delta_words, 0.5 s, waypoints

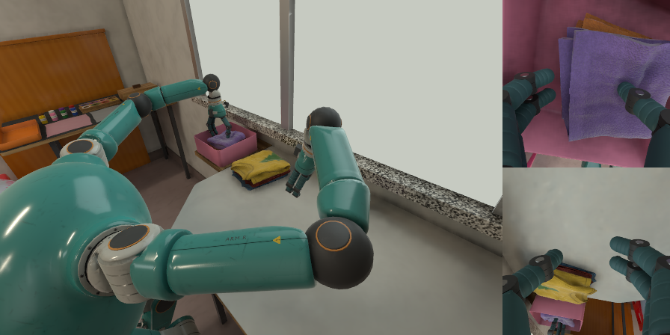R 109 463 584, -13 94 31, -65 15 -74, 49, tips 0 -34 145, 12 32 147, -12 33 147. L -182 518 1061, 3 100 -2, 82 -3 -58, 66, tips 0 42 146, 12 -41 147, -12 -41 147. Base. Camera 598, -4 56 83, 100 8 0

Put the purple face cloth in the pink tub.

R right 0 open 1i500500500m500500500 L right 1 up 9 near 1 tipaway 5 tipleft 7 open 1t500500500i500500500m500500500
